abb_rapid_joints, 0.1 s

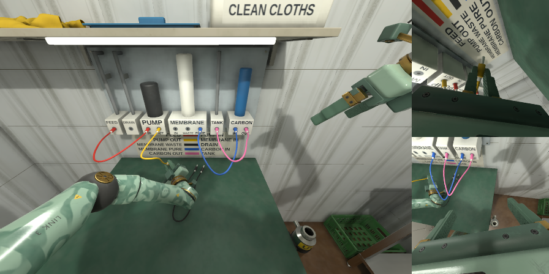R joints 107 70 -61 116 137 -117 69, 426 -307 486, 52 20 -83, 34 -94 -1, 110. L joints 75 8 -125 68 41 -119 32, 622 183 137, 85 52 -1, -40 64 -66, 13. Torso joints 422. Base. Head 0 33. Camera 129 0 619, 84 0 -55, 0 -100 0
T_ROB_R: MoveAbsJ [107.2,69.6,-60.8,116.4,137.0,-117.3,69.4], vmax, fine, tool0;
T_ROB_R: g_MoveTo 110.0;
T_ROB_L: MoveAbsJ [75.5,8.5,-124.5,68.2,41.0,-118.7,32.5], vmax, fine, tool0;
T_ROB_L: g_MoveTo 13.3;
Set_torso [421.8];
Set_base [0.0,0.0,0.0];
Set_head [0.0,33.1];

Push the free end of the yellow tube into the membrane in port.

T_ROB_R: MoveAbsJ [107.3,69.7,-60.8,116.5,137.1,-117.3,69.5], vmax, fine, tool0;
T_ROB_L: MoveAbsJ [76.4,10.7,-120.9,74.2,43.8,-124.4,33.0], vmax, fine, tool0;
T_ROB_L: g_MoveTo 0.0;
Set_base [0.1,0.0,0.0];
